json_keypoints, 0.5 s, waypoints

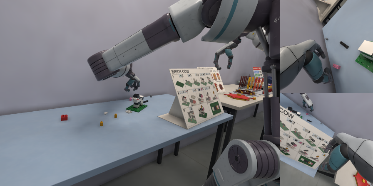R 594 -178 338, -17 -14 -98, 78 59 -22, 45, tips 21 26 153, 30 90 155, 5 91 154. L 770 438 78, 20 19 -96, -69 72 0, 25, tips 24 -27 133, 25 -90 135, 9 -54 92. Base. Camera -554 477 394, 97 -8 -24, -6 -99 9
{"right": {"points": [613.8, -161.6, 455.3, 568.6, -197.1, 345.1, 618.8, -159.1, 331.1], "thumb": [21.0, 25.6, 153.3], "index": [30.1, 90.3, 154.5], "middle": [5.5, 90.6, 154.3]}, "left": {"points": [745.7, 414.8, 193.0, 754.8, 453.9, 77.7, 785.9, 421.4, 77.9], "thumb": [24.1, -26.6, 133.4], "index": [25.1, -90.1, 135.2], "middle": [8.9, -53.8, 92.4]}, "base": [0.0, 0.0, 0.000]}

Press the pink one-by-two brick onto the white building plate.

{"right": {"points": [613.9, -161.6, 455.1, 568.5, -197.1, 345.0, 618.9, -159.1, 331.0], "thumb": [21.3, 26.0, 153.3], "index": [30.0, 90.1, 155.0], "middle": [5.5, 90.5, 154.2]}, "left": {"points": [744.1, 417.8, 168.0, 759.0, 457.0, 53.3, 786.3, 421.5, 53.5], "thumb": [24.3, -26.3, 132.8], "index": [24.7, -90.6, 135.2], "middle": [8.9, -53.8, 92.5]}}
